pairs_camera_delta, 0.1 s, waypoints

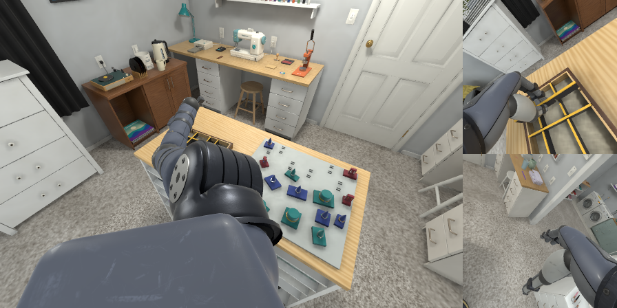R 459 250 103, 0 69 72, 98 -14 13, 96, tips 15 -12 123, 21 106 124, 4 106 125, -13 107 122, -28 104 102. L -256 -110 947, 0 69 72, 89 34 -32, 0, tips 15 -38 124, 24 -53 126, 7 -53 126, -10 -41 59, -21 -41 54. Base. Head 79 46. Camera 1540, 0 -69 -72

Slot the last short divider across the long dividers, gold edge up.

R: position x=+0 y=-1 z=+0 | L: position x=+0 y=+3 z=+3 rotation rx=+1.0 ry=-1.1 rz=+2.5 grip=-1 thumb thumb_x=+1 thumb_y=-6 thumb_z=-2 index index_x=-1 index_y=+3 index_z=-1 middle middle_x=-1 middle_y=+3 middle_z=-2 ring ring_x=+0 ring_y=+0 ring_z=+1 little little_x=+1 little_y=+1 little_z=+1 | base forward=+0 left=+0 turn_left=+0.0 | head pan=-0.8 tilt=+0.4
